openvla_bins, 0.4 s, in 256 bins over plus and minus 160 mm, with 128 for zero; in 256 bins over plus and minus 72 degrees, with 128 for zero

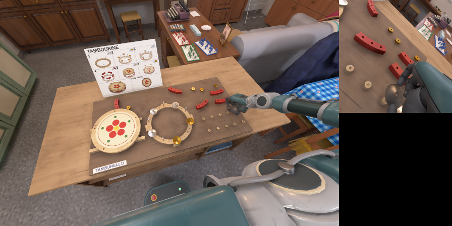R 358 -24 744, 0 53 85, -42 -77 48, 23, tips 16 20 107, 17 72 108, 7 44 67, -10 41 59, -21 40 53. Base. Camera 681, 0 -54 -84

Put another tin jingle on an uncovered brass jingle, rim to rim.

66 134 105 128 128 128 23 128 128 128 128 128 128 128 128 128 128 128 128 128 128 128 128 128 128
